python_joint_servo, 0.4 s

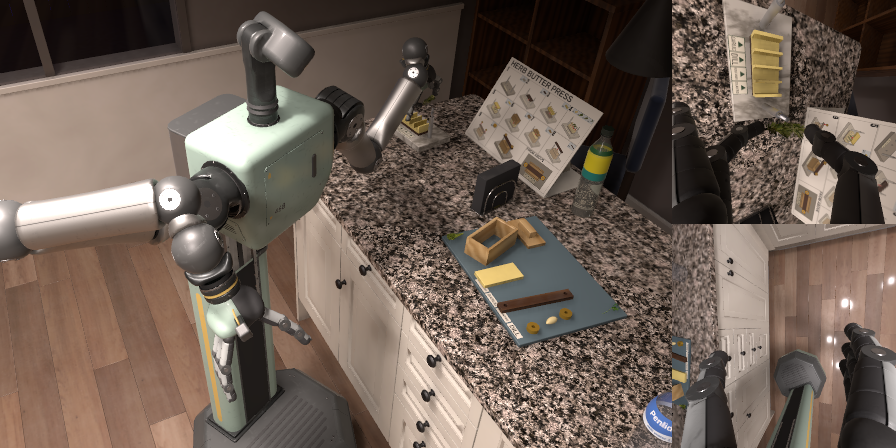R joints 40 114 -5 139 -75 26 -104, 379 -385 340, 43 8 -90, -38 -89 -26, 126, tips 0 -75 145, 23 74 147, 0 74 147, -23 74 147. L joints -12 35 93 101 32 -110 130, 2 835 185, 0 49 -87, 38 81 45, 45, tips 0 33 145, 23 -99 133, 0 -30 147, -23 -96 135. Torso joints 811. Base. Camera 866 -866 1187, -45 63 -63, 81 59 1
right.servo_j([0.696, 1.990, -0.091, 2.421, -1.302, 0.454, -1.819])
right.gripper.move(0.126)
right.move_thumb(0.000, -0.075, 0.145)
right.move_index(0.023, 0.074, 0.147)
right.move_middle(0.000, 0.074, 0.147)
right.move_ring(-0.023, 0.074, 0.147)
left.servo_j([-0.211, 0.607, 1.622, 1.765, 0.556, -1.913, 2.273])
left.gripper.move(0.045)
left.move_thumb(0.000, 0.033, 0.145)
left.move_index(0.023, -0.099, 0.133)
left.move_middle(0.000, -0.030, 0.147)
left.move_ring(-0.023, -0.096, 0.135)
torso.move(0.811)
base.move(0.000, 0.000, 0.000)

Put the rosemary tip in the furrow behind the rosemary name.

right.servo_j([0.695, 1.990, -0.089, 2.422, -1.302, 0.454, -1.818])
left.servo_j([-0.304, 0.773, 1.616, 1.326, 0.497, -1.914, 2.299])
left.gripper.move(0.030)
left.move_thumb(0.000, 0.030, 0.145)
left.move_middle(0.000, -0.027, 0.146)
left.move_ring(-0.023, -0.096, 0.134)
